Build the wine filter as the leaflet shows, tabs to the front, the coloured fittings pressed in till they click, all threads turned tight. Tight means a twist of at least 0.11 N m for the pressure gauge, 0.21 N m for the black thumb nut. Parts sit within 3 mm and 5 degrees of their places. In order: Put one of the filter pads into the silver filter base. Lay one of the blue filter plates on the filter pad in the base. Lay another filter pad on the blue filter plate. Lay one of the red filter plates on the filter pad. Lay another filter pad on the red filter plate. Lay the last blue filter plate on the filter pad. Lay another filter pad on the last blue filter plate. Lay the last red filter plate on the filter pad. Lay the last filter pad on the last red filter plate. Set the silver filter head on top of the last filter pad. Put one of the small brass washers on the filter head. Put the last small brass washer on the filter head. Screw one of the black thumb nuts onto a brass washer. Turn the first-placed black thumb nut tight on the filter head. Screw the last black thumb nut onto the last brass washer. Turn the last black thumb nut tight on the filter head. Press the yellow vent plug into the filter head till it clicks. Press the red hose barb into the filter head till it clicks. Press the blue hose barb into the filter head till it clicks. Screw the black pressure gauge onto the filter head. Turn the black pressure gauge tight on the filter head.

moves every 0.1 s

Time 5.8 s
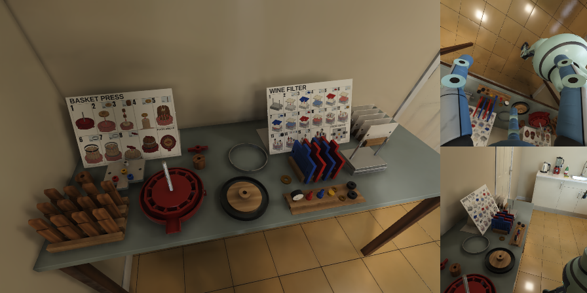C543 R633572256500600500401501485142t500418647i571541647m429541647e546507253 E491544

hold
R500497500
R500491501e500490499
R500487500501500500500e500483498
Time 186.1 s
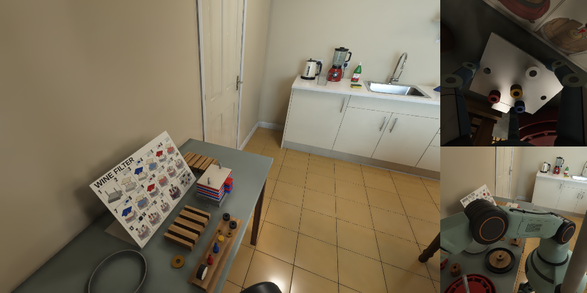C532 R367669214500600500542500591121t500431648i558531648m439535647e439570247 E434532

Ri446474489
hold
R500498501i445475489m555467489
R500495501
R500489500
R500482500
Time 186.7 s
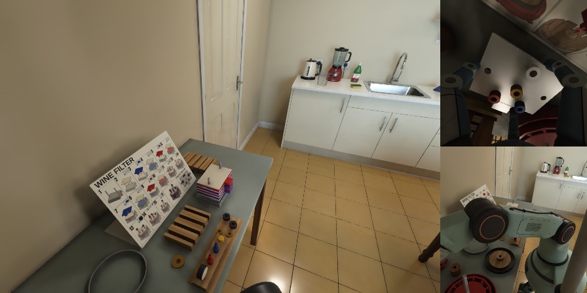C532 R367666214500600500542500591121t500432648i558532648m439535647e440569248 E434532

R500478503
R501476507
R501472515501501500500i445475488
R502471524
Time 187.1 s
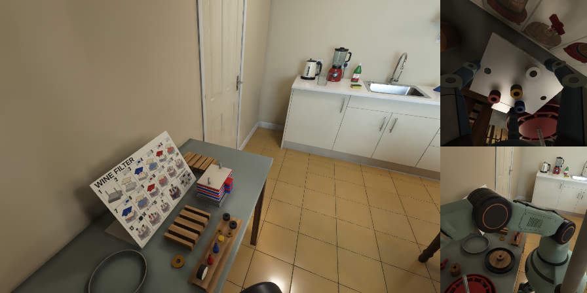C532 R367656219499600500543500590121t500432648i558532648m439535647e442563250 E434532

R504469536i445476488m556467489
R506468547500500499500
R508469555
R509473556
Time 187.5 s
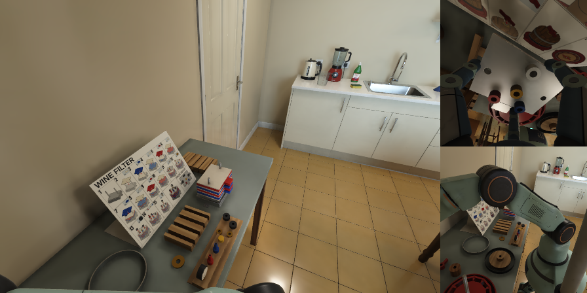C532 R369644240500600500543500590121t500432648i557533648m438535647e447550261 E434532

R509477552500500498500
R509480546i445476488m557467489
R507484537
R506487526
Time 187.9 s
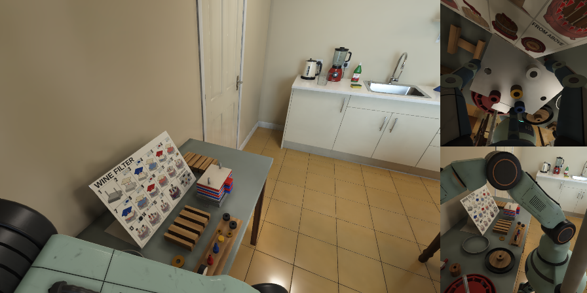C532 R373636259501600499543500590121t500432648i557533648m438535647e452541272 E434532

R504492515
R501495506i444477488
R500497501500500499500
hold
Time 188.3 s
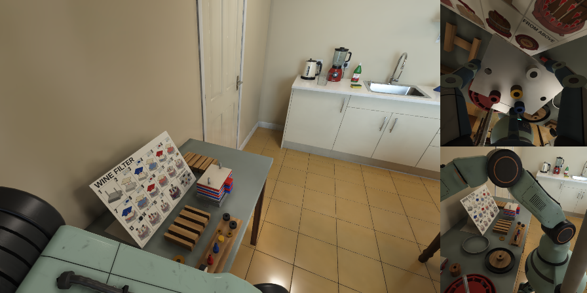C532 R373635261501600499543500590121t500433648i557534648m438535647e453540274 E434532

hold
hold
B500499500
Rt500539498m559468489 B499497500
B498495500
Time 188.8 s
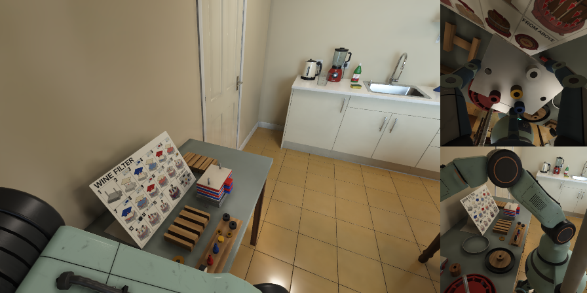C532 R373635261502600499543500590121t500433648i557534648m438535647e453540274 E434532

B497492500
B497490500
B496489500
B496487500
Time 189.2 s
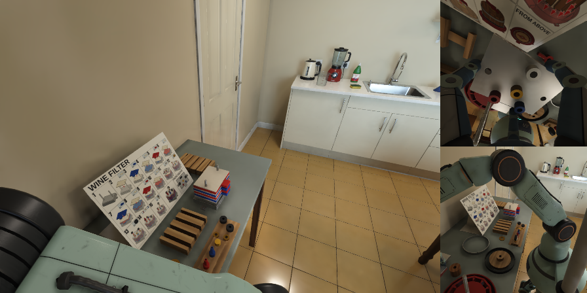C532 R373635261502600499543500590121t500433648i557534648m438535647e452540273 E434532

B495485500
B494483500
B493480500
B493478500
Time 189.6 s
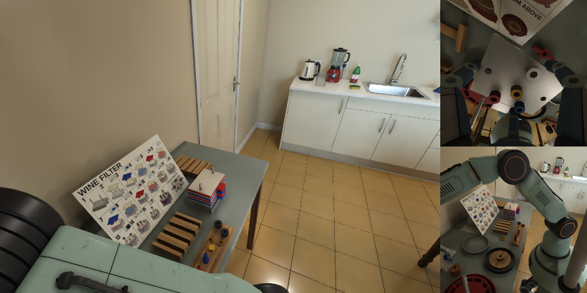C532 R373635261502600499543500590121t500433648i557534648m438535647e452540273 E434532

Rt499538498i445477489m560469489 B492477501
B492476501
B491474500
B491472500
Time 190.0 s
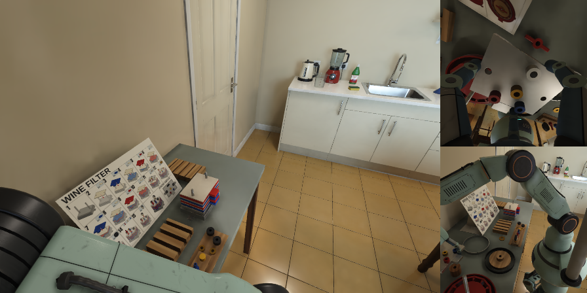C532 R373635261502600499543500590121t500433648i557534648m438536647e452540273 E434532

R501498501 B490471500
B490470500
B489468500
B488466500
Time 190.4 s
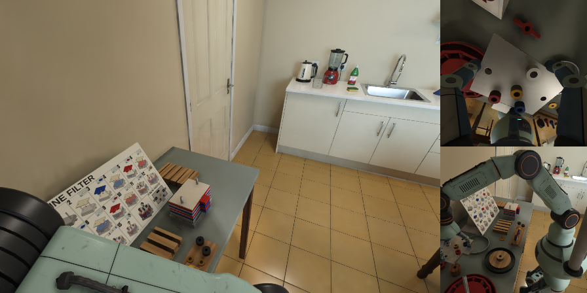C532 R373635262502600499543500590121t500433648i557534648m438536647e452540273 E434532

Rt499537498 B488465500
B488464501
B488463501
B488463500
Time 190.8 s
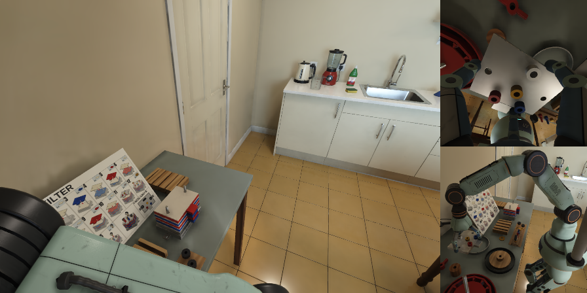C532 R373635261502600499543500590121t500433648i557534648m438536647e451540272 E434532

B487462500
Rt499536498m561469488 B486461500
B486461500
B487461500
